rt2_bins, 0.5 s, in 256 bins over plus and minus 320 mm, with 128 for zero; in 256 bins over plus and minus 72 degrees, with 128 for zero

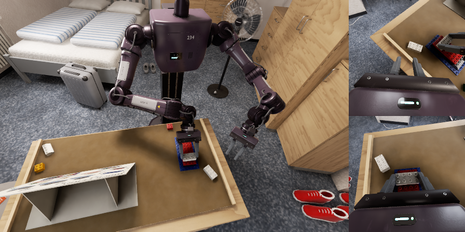R 571 -42 71, 68 -4 -73, -5 -100 0, 62. L 623 140 119, 41 -49 -77, -77 -64 1, 32. Base. Camera 888 -214 781, -62 16 -77, 20 98 5

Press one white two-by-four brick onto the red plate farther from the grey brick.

0 129 128 132 128 127 128 134 128 128 128 128 128 128 182 128 128 128
